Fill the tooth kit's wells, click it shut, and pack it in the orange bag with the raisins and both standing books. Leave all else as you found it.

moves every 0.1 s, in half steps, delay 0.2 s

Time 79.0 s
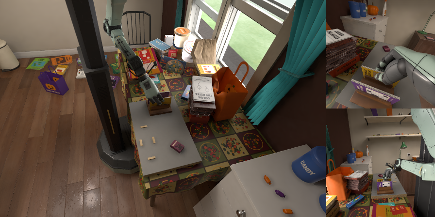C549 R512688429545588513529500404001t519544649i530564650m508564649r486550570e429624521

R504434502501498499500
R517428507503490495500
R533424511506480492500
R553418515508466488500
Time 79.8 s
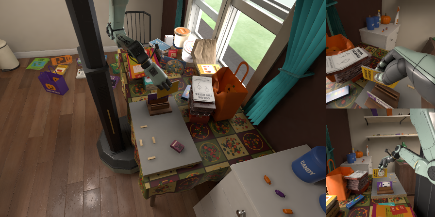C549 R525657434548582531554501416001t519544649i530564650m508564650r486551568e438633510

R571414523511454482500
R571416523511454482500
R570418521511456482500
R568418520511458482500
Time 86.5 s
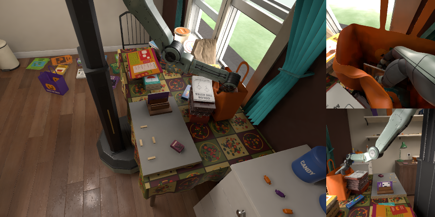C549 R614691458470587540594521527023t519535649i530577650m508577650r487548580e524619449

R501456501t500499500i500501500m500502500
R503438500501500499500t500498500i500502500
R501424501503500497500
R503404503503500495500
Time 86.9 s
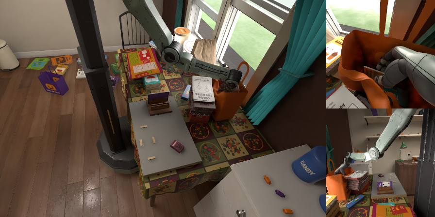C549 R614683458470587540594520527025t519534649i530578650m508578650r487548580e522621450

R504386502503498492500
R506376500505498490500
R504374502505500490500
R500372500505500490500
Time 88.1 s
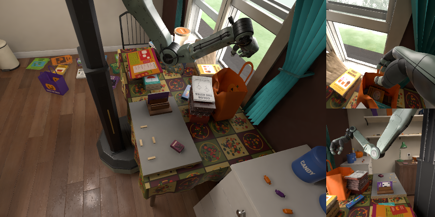C549 R609617457499589546597489522027t519533649i530579650m508579650r487548580e518623446

R413510481501524480500
R413512481500524479500
R416516481501524480500
R419522481502526485500
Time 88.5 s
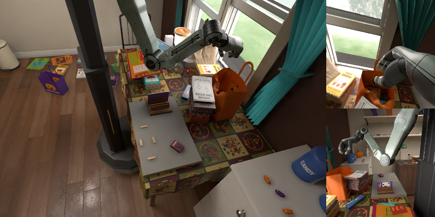C549 R594618453520587545597475506027t519533649i530579650m508579650r487548580e501633450

R422526484502526487500
R423530485503526492500
R426540488504528496500
R427546490504530499500
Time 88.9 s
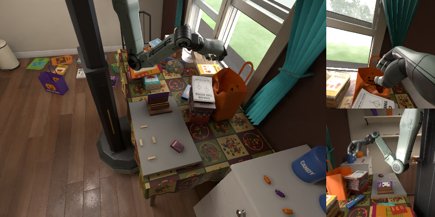C549 R577622449538583540592464487027t519533649i530579650m508579650r487548580e475642460

R427552490505530503500
R427560493508532506500
R428566494508534509500
R425572494509536510500
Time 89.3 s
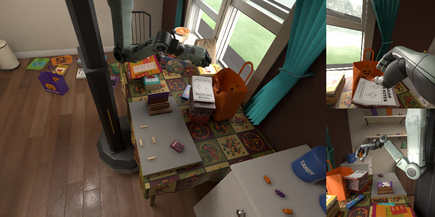C549 R561632446547582534587465465027t519533649i530579650m508579650r487548580e452643477

R422574494511538512500
R420578494512540513500
R414586493513542515500
R410590492513544515500
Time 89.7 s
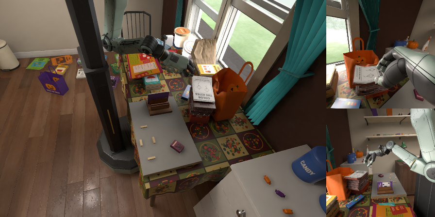C549 R544647445549583527576475440027t519533649i530579650m508579650r487548580e431636495

R407592492513546515500
R406590493512544516500
R408586493510544515500
R420578494509538513500
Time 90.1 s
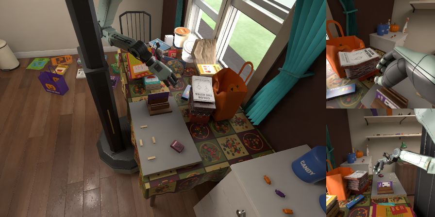C549 R522668443548585520551491414027t519533649i530579650m508579650r487548580e413621514

R441558494506528510500
R461538495505518509500
hold
R493508498
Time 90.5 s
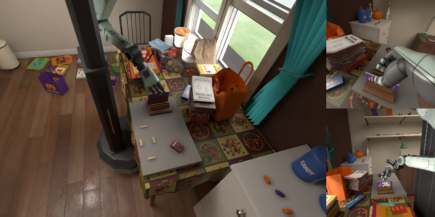C549 R510680442546587515532499405027t519533649i530579650m508579650r487548580e409615519

hold
hold
hold
hold
hold
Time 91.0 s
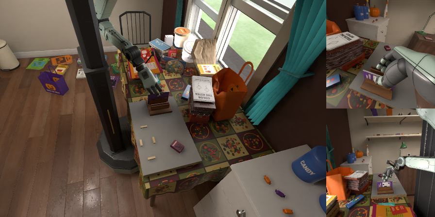C549 R508681442545588515530500405027t519533649i530579650m508579650r487548580e410615520

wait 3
R500516500499502501500t501501500i500499500m500499500
R501532501497504500500
R500536500
R499532499t500501500
R499520499
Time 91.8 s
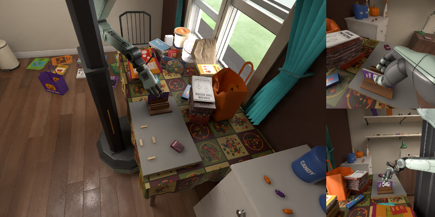C549 R509686442545588513529499404025t520534649i530578650m508578650r487548580e405615514

hold
R500500500
hold
Rt500503500i500495500m500496500
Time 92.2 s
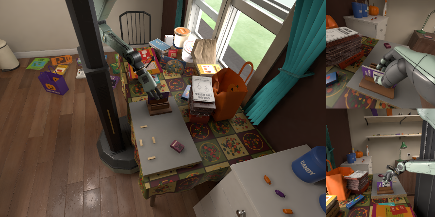C549 R509689442545588513529499404024t520535649i530578650m508578650r487548580e407616515

Rt500505500i500494500m500495500
Ri500494500m500494500
Rt500504500i500494500m500494500
Rt500504500i500494500m500494500
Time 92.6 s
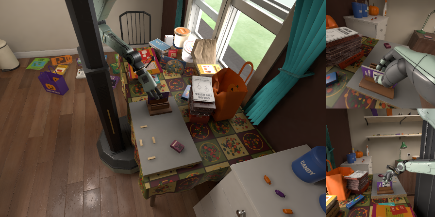C549 R509689442545588513529499404018t520537649i530574650m508574650r487548580e406616514

Rt500504500i500493499m500494499
Rt500504500i500493499m500494499
Rt500502500m500495500
Rt500507498i499497499m500498499r500500499
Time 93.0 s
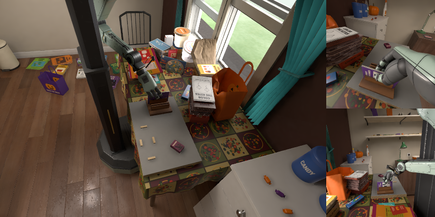C549 R509689442545588513529499404005t520542649i530566650m508567650r487548580e406616514

Rt501515495i499495498m500496497r500500497
Rt502520492i498493496m500494495r500500496
Rt502518493i498492496m499493496r500500496
Rt502518494i498490496m499491496r500500497
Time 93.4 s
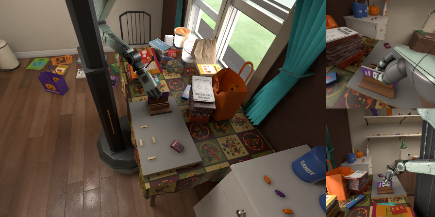C549 R509689442545588513529499404002t520544649i531564650m508565650r487548578e406616514

Rr500500497
Rr500501497
hold
Rr500501497
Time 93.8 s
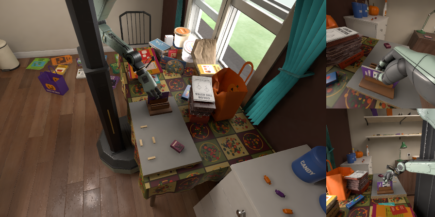C549 R509689442545588513529499404001t520545648i531564650m508565649r487548574e406616514

R500488500
R500468500r500501497
R500450500
R500436500
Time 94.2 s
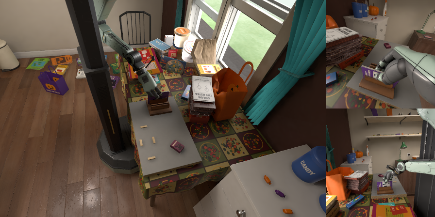C549 R509688442545588513529499404001t520545648i531564650m508565649r487549570e406616514

R507438499500496500500r500502499
R516452497500490497500
R522460494500486494500
R526460493500484494500
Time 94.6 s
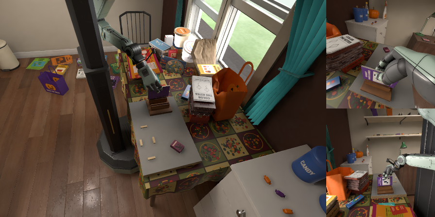C549 R509676442545588513530499404001t520545648i531564650m508565649r487551568e405614516

R535456491499480493500
R542450487499472490500
R548446484498468489500
R554442482497466487500
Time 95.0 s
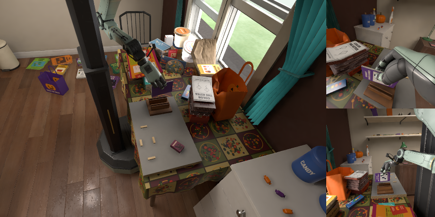C549 R514667440546587518541497409001t520545648i531564650m508565650r487552567e419618524

R558438481498462486500
R559434480498460486500
R559434480499460487500
R558436481499462487500
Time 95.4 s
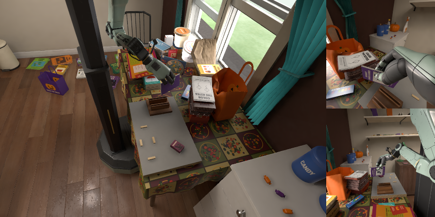C549 R526654437548583528562490422001t520545648i531564650m508565650r487552567e435629516

R557438479498462486500
R557438479498462486500
R558436481499462487500
R558436481499462487500
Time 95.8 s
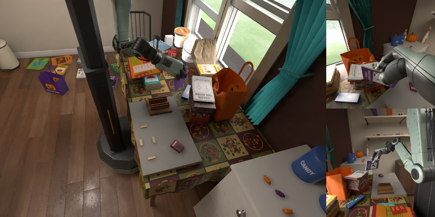C549 R539639433545579541582481446001t520545648i531564650m508565650r487552567e452642486

R558438481499464487500
R558438481499464487500
R562436483498462489500t503519494
R569434487497462487500
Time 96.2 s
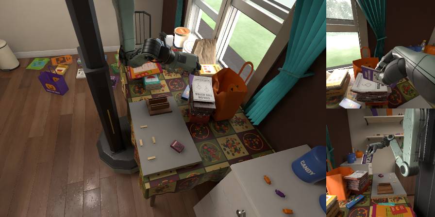C549 R552625430539576552592473472001t520545648i531564650m508565649r487552567e467643460

R573436492496464490500
R586442507495464494500
R599446524492466499500
R608462546490474509500
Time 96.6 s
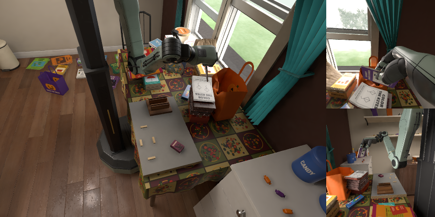C549 R567611428528575560594465500001t520545649i531564650m508565650r487552567e486636439

R609482563488484516500
R607494576486490518500
R603498580485494519500
R600500577485496519500
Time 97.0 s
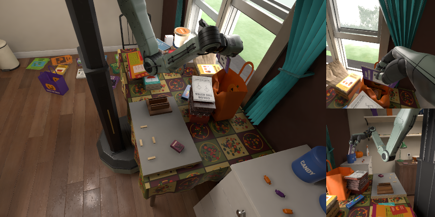C549 R589605439509582557595475520001t520545649i531564650m508565650r487552567e509625435

R596502572486496518500
R576504558489496515500
R551502540492500509500
R526500520
